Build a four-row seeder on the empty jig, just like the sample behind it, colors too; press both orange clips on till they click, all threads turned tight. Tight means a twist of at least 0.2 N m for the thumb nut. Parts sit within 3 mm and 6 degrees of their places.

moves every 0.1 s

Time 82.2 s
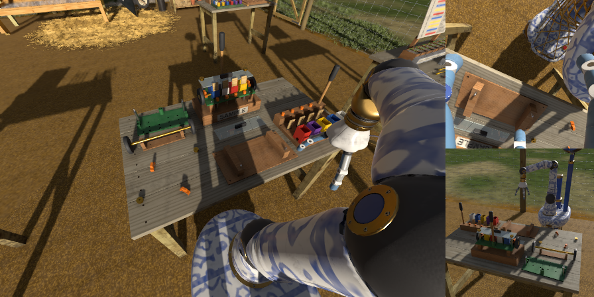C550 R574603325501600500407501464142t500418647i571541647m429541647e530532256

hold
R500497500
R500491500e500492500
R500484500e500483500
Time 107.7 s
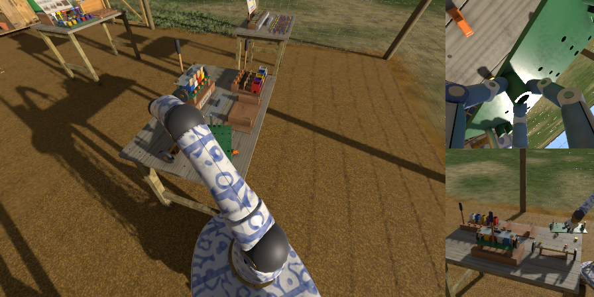C550 R472654390562578501578438500022t500475645i515509647m487508646e472570329

B483453530
Rt500520493 B484455529
B484458527
B485460526
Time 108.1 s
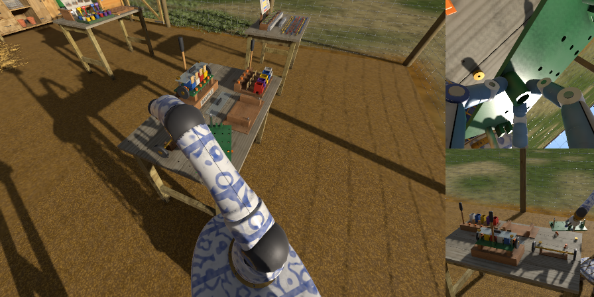C550 R472654390562579501579438500022t500474646i515508647m487508646e472570328

B486463524
B487466522
B488469520
R499497499 B489472518
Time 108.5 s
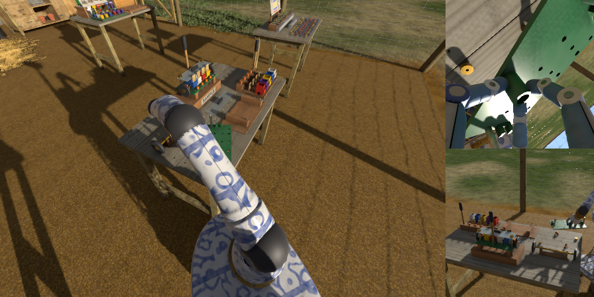C550 R472654390562578501578438500022t500474646i515508647m487508646e472570328

B490475516
B492478514
B493482512
B494486509
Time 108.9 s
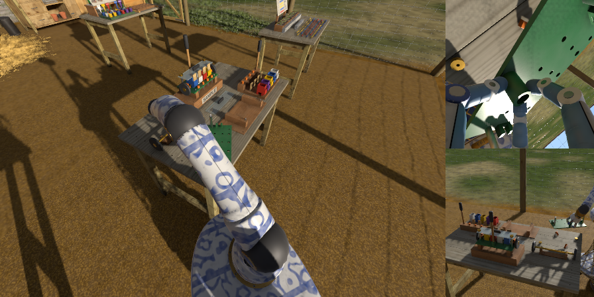C550 R472654390562579500579438500022t500474646i515508647m487508646e473570328

B495489507
B497492505
B498495503
B500497502
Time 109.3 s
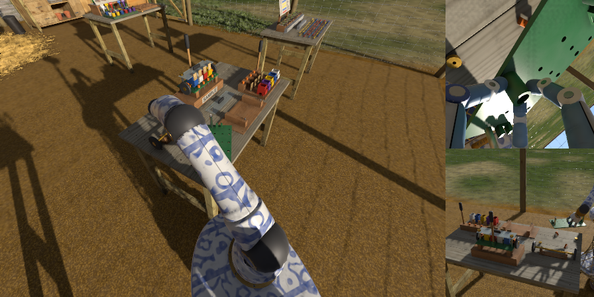C550 R472654390562578500578438500022t500474646i515508647m487508646e473570328

Ri461481464 B502494504
B505488508
B508481513
B512475517
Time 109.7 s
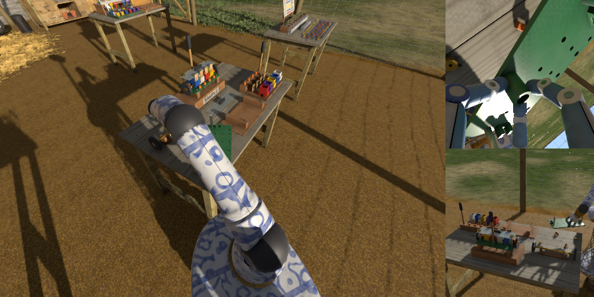C550 R472654390562578500578438500022t500475646i514509647m487508646e473570327

B515468522
B517461526
B519455530
B522451534
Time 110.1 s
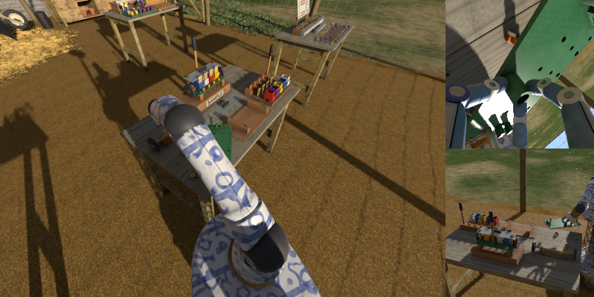C550 R472654390562578501578438500022t500475646i514509647m487508646e472570327

B524446537
B526442540
B528438542
Rt500519493i461481463m540487464 B530436544
